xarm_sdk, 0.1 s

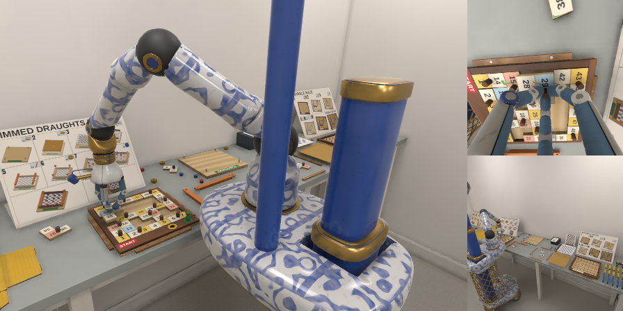R 445 294 53, -2 1 -100, 81 -59 -2, 7, tips 0 -11 146, 11 6 146, -9 6 146. Base. Camera -388 562 542, 68 -64 -36, -67 -74 3
arm.set_servo_cartesian([445.4, 293.8, 53.0, -179.0, 0.3, 54.1])
arm.set_gripper_position(43)
arm.move_thumb(0.0, -10.9, 146.4)
arm.move_index(11.0, 6.3, 146.3)
arm.move_middle(-9.4, 6.0, 146.3)
base.move(0.0, 0.0, 0.0)

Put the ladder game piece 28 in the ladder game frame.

arm.set_servo_cartesian([446.2, 292.4, 47.9, -179.0, -0.1, 54.2])
arm.set_gripper_position(0)
arm.move_thumb(0.0, -4.5, 143.3)
arm.move_index(3.0, 2.3, 142.3)
arm.move_middle(-2.4, 1.0, 142.3)
base.move(-0.1, -0.1, 0.0)
